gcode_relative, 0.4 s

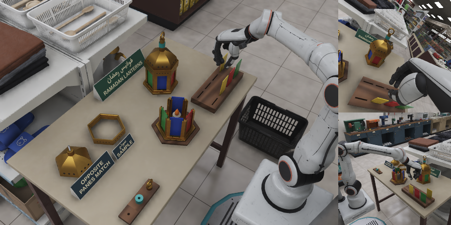R 510 -284 195, 0 -1 -100, 97 -24 0, 14, tips 21 49 177, 34 84 178, 9 84 178, -14 57 94, -30 55 85. Base. Camera 155 743 1059, 34 -57 -75, -83 -56 5

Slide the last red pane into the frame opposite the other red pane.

G91 G1 X-19.8 Y-60.5 Z-36.5 A0.6 B0.5 C11.2 S14.0
